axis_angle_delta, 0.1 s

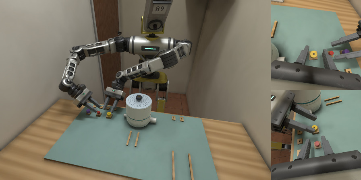R 465 -255 68, 1 76 -64, 100 -1 0, 33. L 462 -187 69, 73 -21 -65, -28 -96 0, 42. Base. Camera 1036 73 583, -83 -15 -53, -19 98 1

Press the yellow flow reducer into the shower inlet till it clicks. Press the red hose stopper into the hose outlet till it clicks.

right position: 0.0 0.0 -0.1
left position: 0.1 0.0 -0.1; rotation: 0.08 -0.89 -0.45 0.2
base: 0.0 0.0 0.0
